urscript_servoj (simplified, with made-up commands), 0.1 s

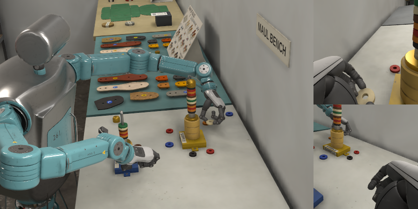R joints 118 55 -114 123 86 -29 49, 467 -93 92, -25 43 -87, 87 49 0, 31, tips 16 15 108, 16 79 108, 6 43 74. L joints 94 47 -89 51 134 -61 -31, 643 307 47, -23 -45 -86, -88 48 -2, 16, tips 17 -24 107, 17 -67 108, 7 -44 70. Torso joints 192. Base. Camera 844 -1277 902, -23 87 -43, 97 23 -5
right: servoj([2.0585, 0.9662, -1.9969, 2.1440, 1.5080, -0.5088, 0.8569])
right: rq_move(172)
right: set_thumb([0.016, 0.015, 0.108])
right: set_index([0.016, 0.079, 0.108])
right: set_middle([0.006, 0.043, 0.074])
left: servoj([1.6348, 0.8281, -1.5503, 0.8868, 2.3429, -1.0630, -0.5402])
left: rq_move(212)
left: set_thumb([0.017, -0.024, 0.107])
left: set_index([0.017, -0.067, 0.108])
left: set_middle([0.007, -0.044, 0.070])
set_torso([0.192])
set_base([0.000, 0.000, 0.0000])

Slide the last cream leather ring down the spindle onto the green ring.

right: servoj([2.0581, 0.9659, -1.9969, 2.1430, 1.5088, -0.5085, 0.8557])
right: set_thumb([0.015, 0.015, 0.108])
left: servoj([1.6924, 0.8961, -1.5164, 0.9136, 2.3361, -1.2427, -0.6035])
left: rq_move(252)
left: set_thumb([0.017, -0.028, 0.105])
left: set_index([0.018, -0.061, 0.106])
left: set_middle([0.007, -0.044, 0.067])
